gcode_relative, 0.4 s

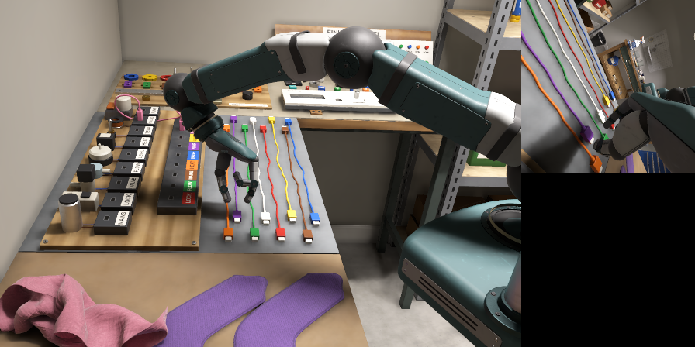R 476 306 52, -40 18 -90, -42 -91 0, 14, tips 15 27 124, 15 67 126, 6 44 74. Base. Camera -305 718 608, 75 -44 -49, -48 -88 6

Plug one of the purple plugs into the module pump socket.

G91 G1 X3.0 Y-0.3 Z-25.3 A0.2 B0.2 C-0.1 S14.2
